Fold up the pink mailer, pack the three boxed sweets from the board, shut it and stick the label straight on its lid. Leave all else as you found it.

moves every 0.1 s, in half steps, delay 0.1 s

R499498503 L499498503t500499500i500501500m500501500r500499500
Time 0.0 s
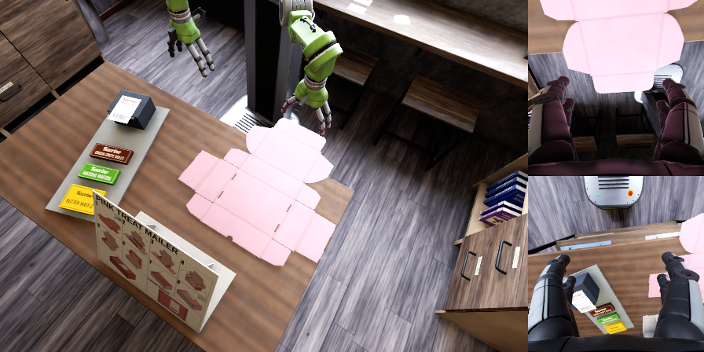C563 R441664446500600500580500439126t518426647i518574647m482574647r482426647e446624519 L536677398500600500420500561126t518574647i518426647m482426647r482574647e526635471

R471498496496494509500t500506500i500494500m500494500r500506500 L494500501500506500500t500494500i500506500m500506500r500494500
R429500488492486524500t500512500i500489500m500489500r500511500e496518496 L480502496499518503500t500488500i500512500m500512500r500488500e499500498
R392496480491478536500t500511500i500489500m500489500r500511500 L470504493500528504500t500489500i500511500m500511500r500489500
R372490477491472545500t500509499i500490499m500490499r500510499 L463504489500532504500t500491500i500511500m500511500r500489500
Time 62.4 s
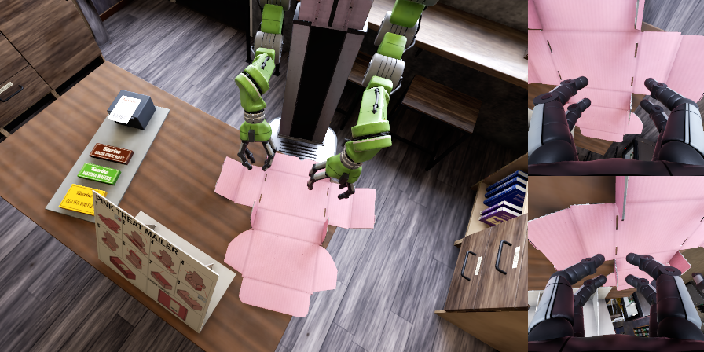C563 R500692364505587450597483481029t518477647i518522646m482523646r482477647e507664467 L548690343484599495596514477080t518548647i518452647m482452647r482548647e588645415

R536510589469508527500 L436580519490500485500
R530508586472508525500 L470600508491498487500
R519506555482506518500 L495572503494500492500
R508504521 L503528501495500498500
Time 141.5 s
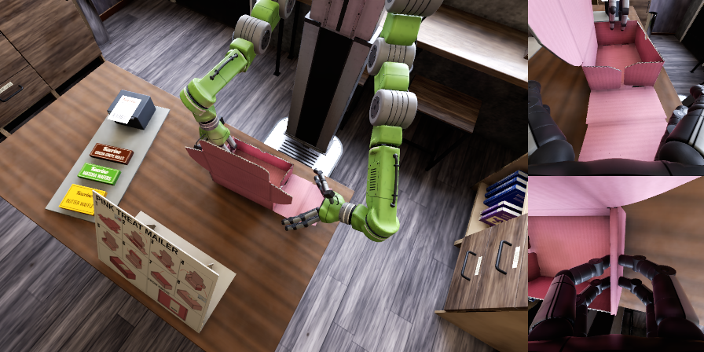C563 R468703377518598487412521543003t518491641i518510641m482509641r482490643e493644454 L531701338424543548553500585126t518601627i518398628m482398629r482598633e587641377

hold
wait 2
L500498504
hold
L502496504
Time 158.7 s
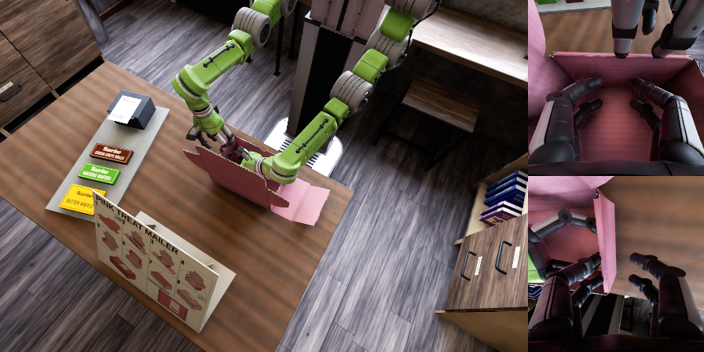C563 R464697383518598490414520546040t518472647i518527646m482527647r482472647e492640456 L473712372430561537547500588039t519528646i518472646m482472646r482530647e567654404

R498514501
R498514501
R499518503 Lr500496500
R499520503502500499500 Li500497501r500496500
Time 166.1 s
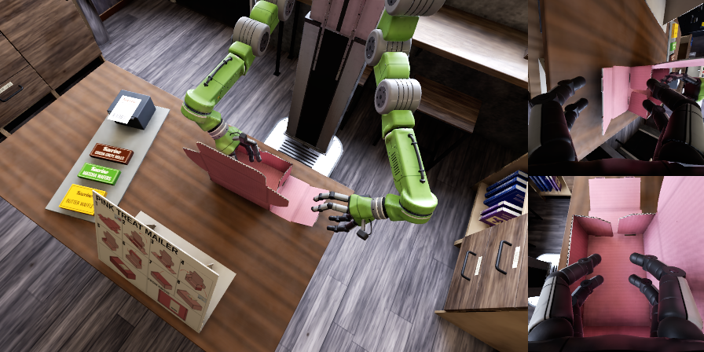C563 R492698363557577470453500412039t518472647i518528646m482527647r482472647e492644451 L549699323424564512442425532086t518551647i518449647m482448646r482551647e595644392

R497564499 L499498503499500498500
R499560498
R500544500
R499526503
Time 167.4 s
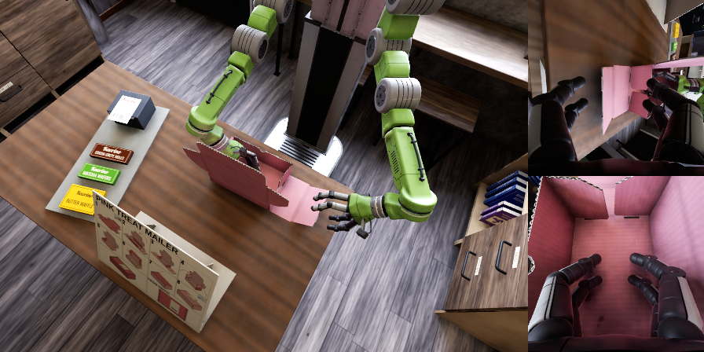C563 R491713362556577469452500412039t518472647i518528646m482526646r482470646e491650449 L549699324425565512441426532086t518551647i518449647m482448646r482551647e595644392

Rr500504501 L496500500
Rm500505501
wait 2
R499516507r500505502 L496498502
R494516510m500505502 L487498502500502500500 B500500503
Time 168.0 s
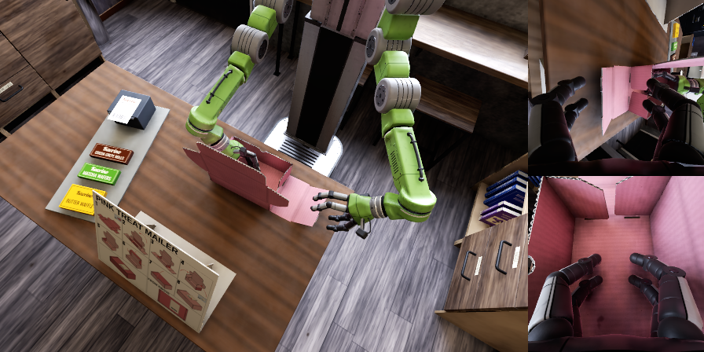C563 R491713362556577469452500412039t518472647i518528646m482527646r482471646e491650449 L549699324425565512441426532086t518551647i518449647m482448646r482551647e595644392

R486518516500502500500 L477500503500504500500 B500500509
R477518521500506500500 L470500504500506500500 B500500514
R476518523500506500500 L466500504500506500500 B500500516
R476518523499506503500r500505500 L466498504500506500500 B500500516
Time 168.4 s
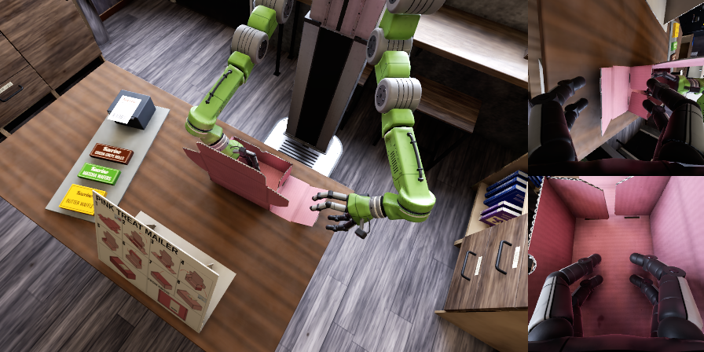C563 R491713362557576469452500412039t518472647i518528646m482529647r482471647e491650448 L549699324425564512442426532086t518551647i518449647m482448646r482551647e595644392

R481518521499504503500 L472500503 B500500514
R489518514500502500500 L481498503500502500500 B500500509
R496518509m500502500
Rr500505499
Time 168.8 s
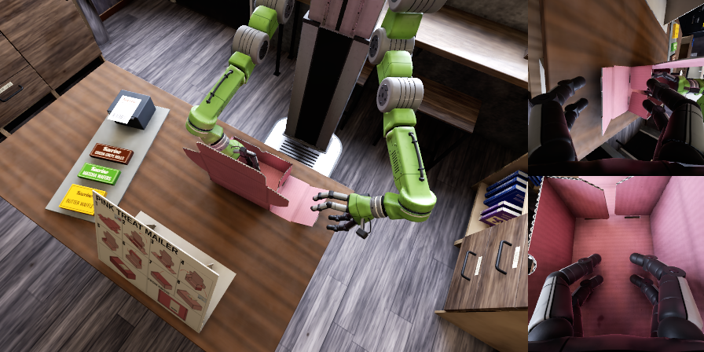C563 R491713363556577469452500412039t518472647i518528646m482529647r482472647e491650448 L549699324424564512441425532086t518551647i518449647m482448646r482551647e597644392

hold
Rm500501500
L498500501
hold
Rr500506500
Rm500500501
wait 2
R498500501500500500500m500500501r500507499 L491526500503500505500
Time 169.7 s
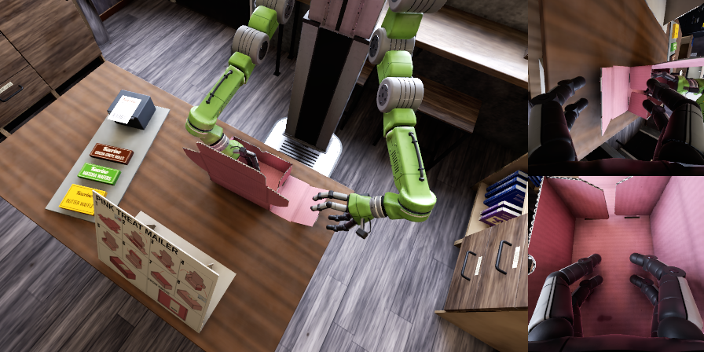C563 R491713362557576469452500412039t518472647i518528646m482529647r482471647e491650448 L549699324424564512441425532086t518551647i518449647m482448646r482551647e596644392

Re500498500 L480550501506500513500e499526480
Rm500499500r500502500 L464540513506500513500
Rr500497501 L449512528504500507500
Rr500495501 L443496538502500504500
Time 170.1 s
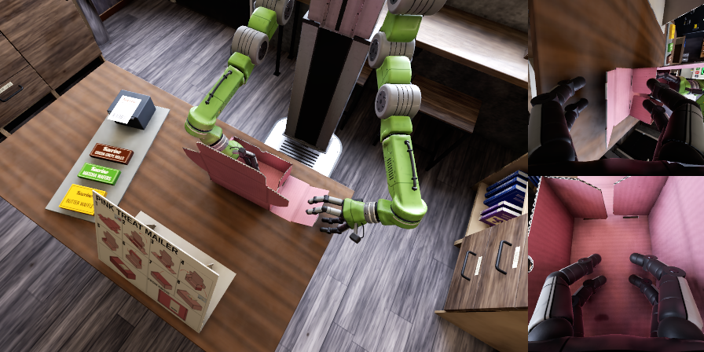C563 R490713362556577469452500412039t518472647i518528646m482527647r482477646e491650448 L545706324420559514446421529086t518551647i518449647m482448646r482551647e596648390

Rr500496500 L445494537502500504500
Rr500496500 L454492530502500504500
L462488521503500505500t500502500i500498500m500499500r500502500
Rr500499500 L468478516504498504500
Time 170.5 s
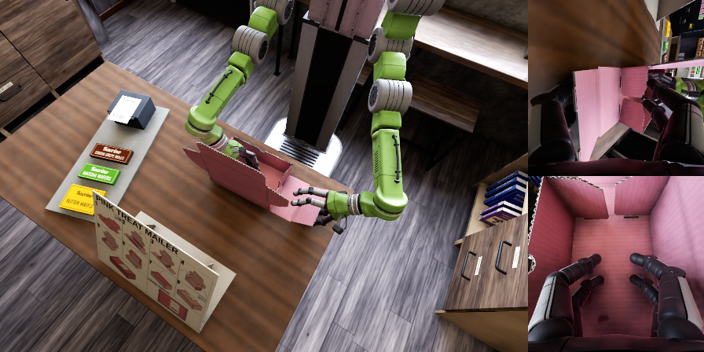C563 R491713362557576469452500412039t518472647i518528646m482529647r482472647e491650448 L533705331419557515448419528087t518551647i518448647m482448646r482551647e592649396

L472468512509496504500i500499500
Rr500501500 L470460511517490503500t500503500i500496500m500498501r500503500
L467456510523486502500i500497500m500499501
L464452513519490502500i500498500
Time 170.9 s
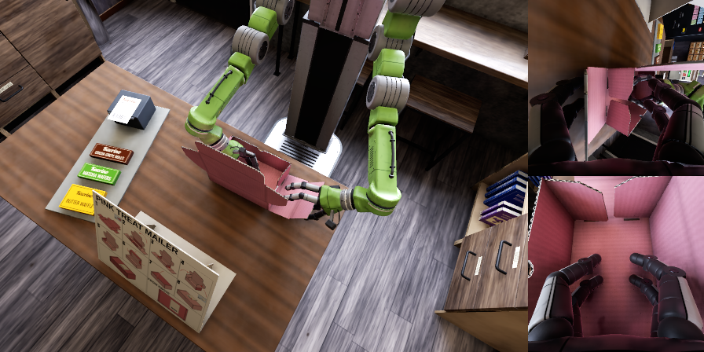C563 R491713362556577469452500412039t518472647i518528646m482528647r482472647e491650448 L527699333417554516449416520091t518554647i518446647m482443646r482553647e591648398

L464452518511496504500i500501500m500505501
L463448521i500501500
L462444523499500503500t500498500i500502500m500501501r500499500
L461444529491494504500t500494500i500507501m500508501r500493500
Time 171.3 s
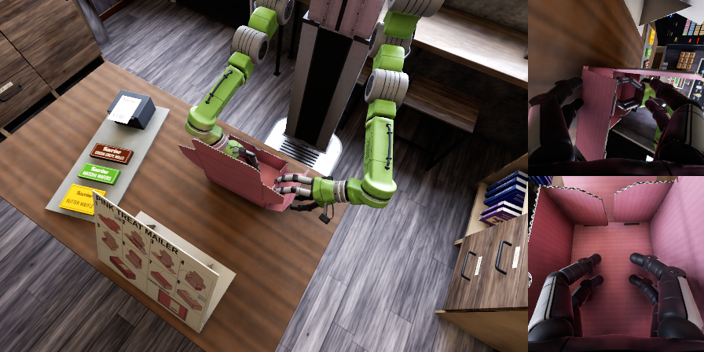C563 R491713362556577469452500412039t518472647i518528646m482528647r482472647e491650448 L519689336416552516449414510094t518555647i518445647m482441647r482555647e589644400

L462450532485490505500t500493500i500510501m500511501r500491500
L477470525487492506500t500493500i500510500m500513501r500491500
Rm500501500 L492488511t500494500i500510499m500512500r500491500
Lt500505500i500493499m500498499r500507500
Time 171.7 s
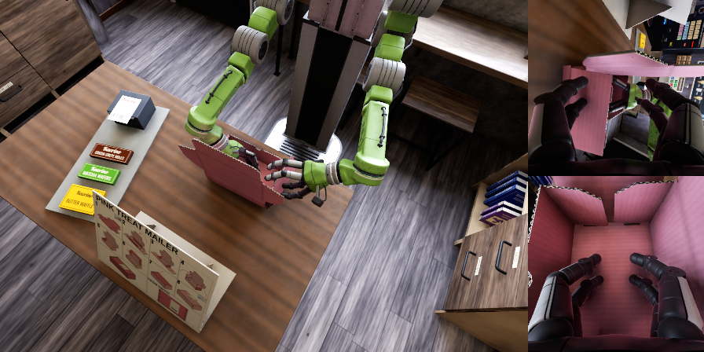C563 R491713362557577469452500412039t518472647i518528646m482528647r482472647e491650448 L512679341414551508451414515078t518548647i518454647m482448647r482547647e589643410

Li500490500
L500500500m500493499
L499500503m500495499
Lm500496500
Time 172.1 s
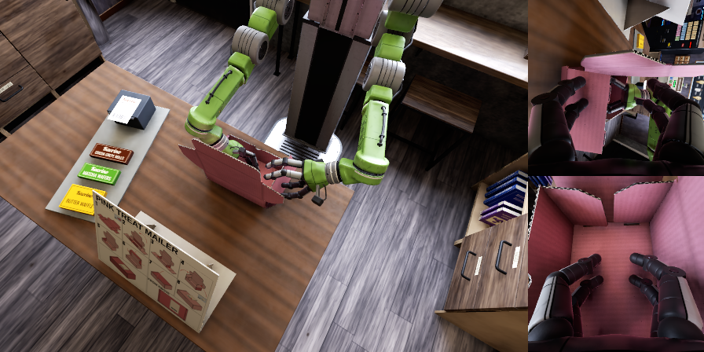C563 R491713362557577469452500412039t518472647i518528646m482528646r482472647e491650448 L512679341414550508452414515088t518552647i518448647m482448646r482553647e589644410

Lm500497500
R501504502m500501501e498490496 Le498488496
R501510502 Lm500499500
R501512502
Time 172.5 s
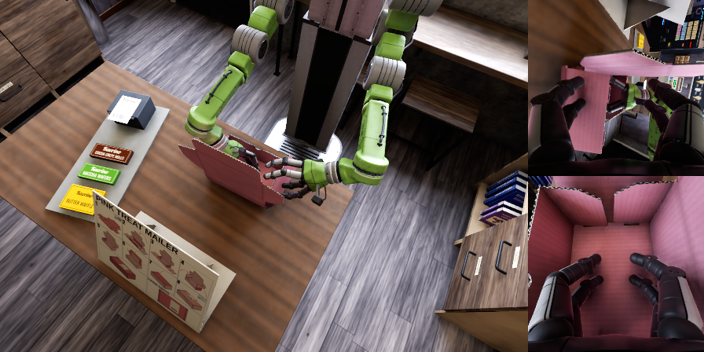C563 R491713362557576469452500412039t518472647i518528646m482527646r482472647e491649448 L512679341414550508452414515090t518553647i518447647m482444646r482554647e589643410

Lm500502501
L491500504
R502512504m500503501 L479500511
L466500521492498502500t500497500i500503500m500505500r500496500
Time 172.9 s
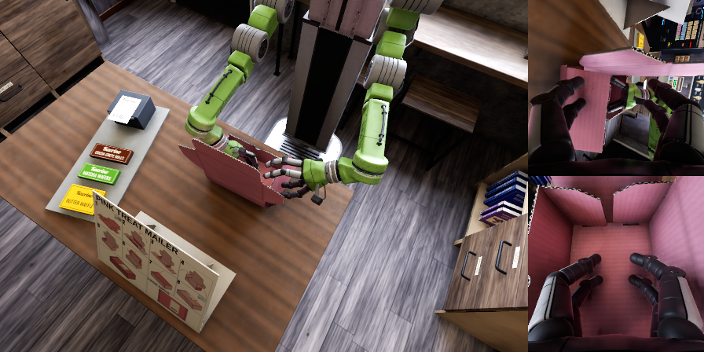C563 R491713362556576469452500412039t518472647i518528646m482527646r482471646e491648448 L511679342414550508452414515090t518553647i518447647m482445647r482554647e589642410

L457498535478494504500
Rm500504501 L457504539473490509500t500496500i500504500m500505500
Rr500502501 L461516533484488513500i500504500m500505500r500496500
L472530521495490512500i500504500m500505500r500496500
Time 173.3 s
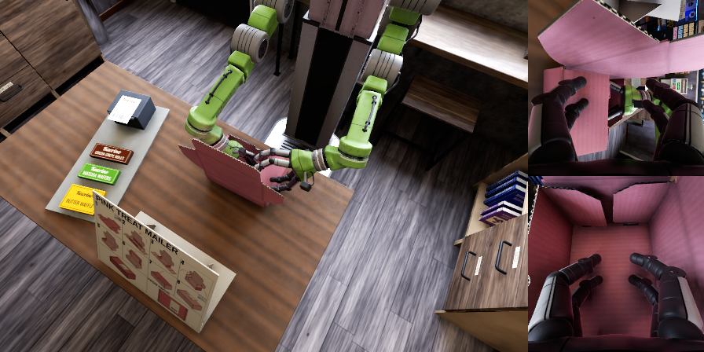C563 R491713362556576469452500412039t518472647i518528646m482527646r482471646e491648448 L503680348412547497454415525083t518549647i518450647m482449646r482550647e589645418

Rm500504501 L483534511501492511500t500498500i500505500m500505500r500496500
Rr500501501 L505522497504496513500t500497500i500505500m500506500r500496500
L534504483508498516500i500505500r500496500
L555500470508498516500t500497500i500505500m500502501r500496500
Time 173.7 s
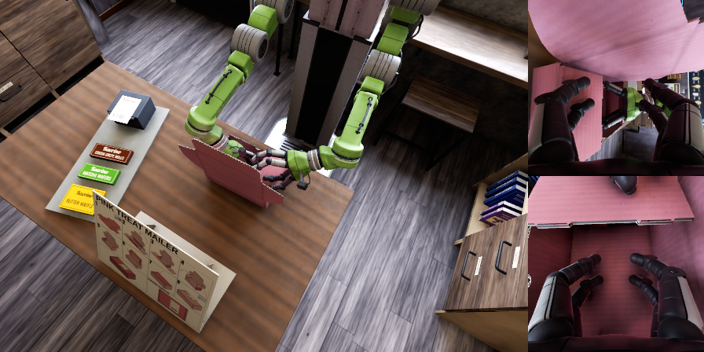C563 R491713362557576469452500412039t518472647i518528646m482528646r482472646e491648448 L502684349408539494460411522075t518547647i518456647m482460646r482545647e590648422

L560512468506500513500t500497500r500495500
L548530471501500502500t500496500i500504500m500500501r500495500
L526548485494500487500t500495500i500503500m500498500r500495500
Rm500504502 L505548497487500475500t500495500i500504500m500497500r500496500
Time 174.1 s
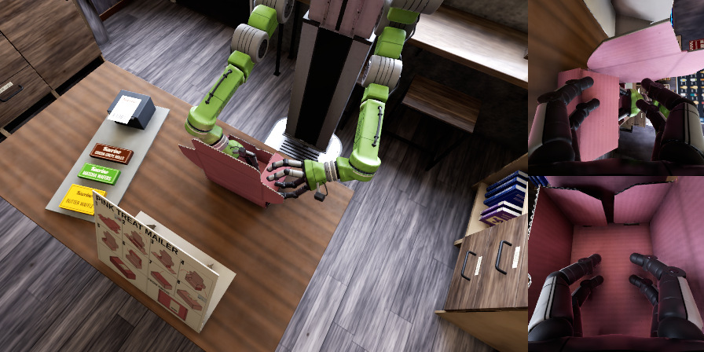C563 R491713362557577469452500412039t518472647i518528646m482528646r482472646e491648448 L512687343406535494465409520066t518542647i518461647m482469646r482540647e592650419

L494536505484500468500t500495500
L487520506480500465500t500498499i500503499m500500501r500497499
L486514507479500463500t500494499i500510498m500509499r500489498
Rm500505501 L487512509479500463500t500493499i500512498m500512498r500487498
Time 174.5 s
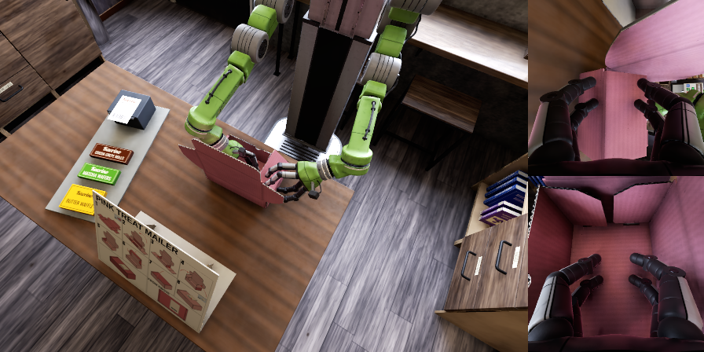C563 R490713362557576469452500412039t518472647i518528646m482527647r482472647e491648448 L511695344417554489445422530056t518537646i518465646m482466647r482537646e591650421

L487512509478498464500t500492499i500512498m500511498r500487498
L488514508478498464500t500502501i500494501m500493501r500504501
Rm500505501 L487514509478498464500m500489502r500508502
Rm500505501 L486514507479498466500t500504501i500491502
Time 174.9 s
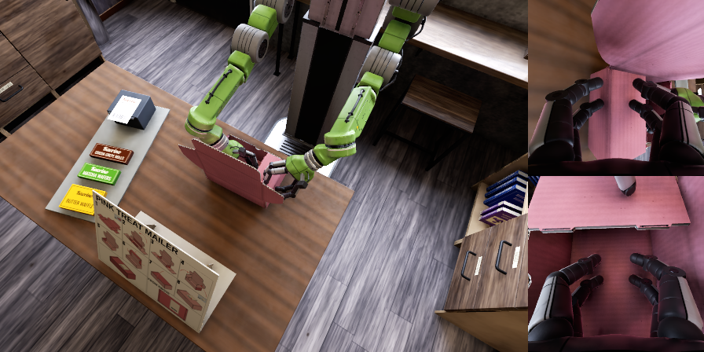C563 R491713362556577469452500412039t518472647i518528646m482528647r482472647e491648448 L509698345433571478428444540045t518532646i518471645m482471646r482531646e590647424

L488512508479498471500m500497500r500505501
L492512506478498473500
Rm500506501 L494512505478496473500r500499500
L495510507482498473500t500495500i500505500m500505500r500500499
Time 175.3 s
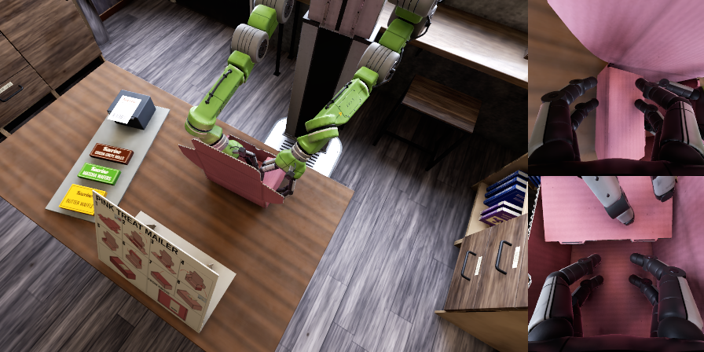C563 R491713362557576469452500412039t518472647i518528646m482528647r482472647e491648448 L508700346449579466417467546053t518535647i518465647m482465647r482538647e589646426

L501506511492500475500
L506506513502502477500t500499500i500502500m500502500r500497500
L509508513504504478500t500497499i500507498m500507498r500489499
L509506513504504478500
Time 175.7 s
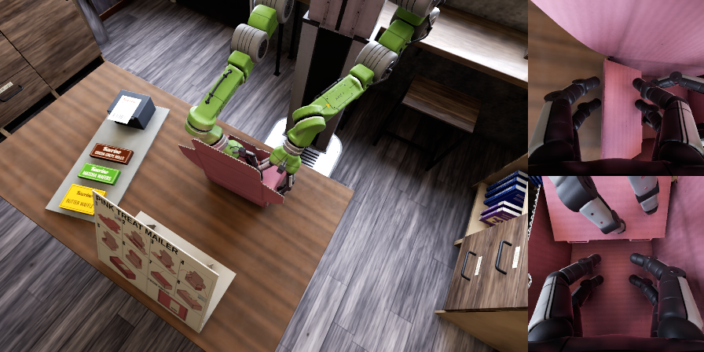C563 R491713362557576469452500412039t518472647i518528646m482528646r482472647e491648448 L508702348463585463413483547046t518531647i518469647m482469647r482538647e586645426

L509504513507502479500m500505499
L511502513511500477500t500495499i500507499m500507499r500490498
L511502513511500477500r500492499
L512502510513502478500
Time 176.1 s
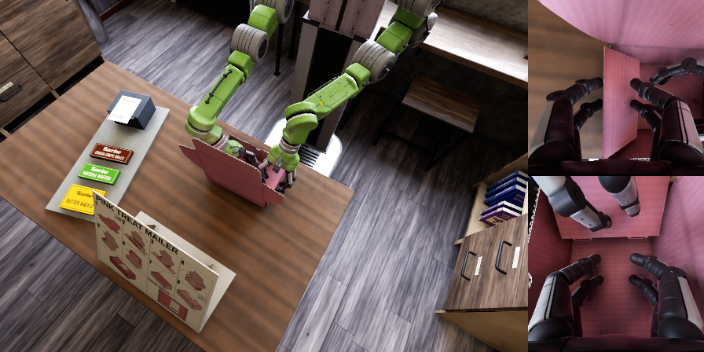C563 R491713362557576469452500412039t518472647i518528646m482528646r482472647e491648448 L511703351477592468412494547035t518526645i518475645m482475645r482530646e583642423

L514502511519502475500t500496500i500506499m500505499r500493499
L517498507523500479500i500504499m500504500
L517496503524500490500
L513496500520500499500i500501500m500501500
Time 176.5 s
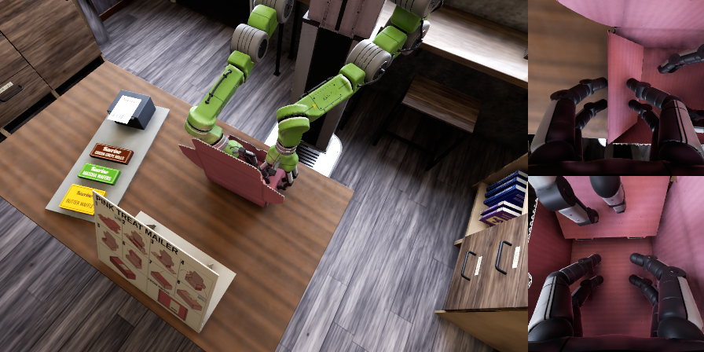C563 R491713362557576469452500412039t518472647i518528646m482528646r482472647e491648448 L514703353490598481412500548025t518522645i518481644m482480645r482528646e577638418

L508500498510502502500
hold
Rm500506502
L502500499500500500500
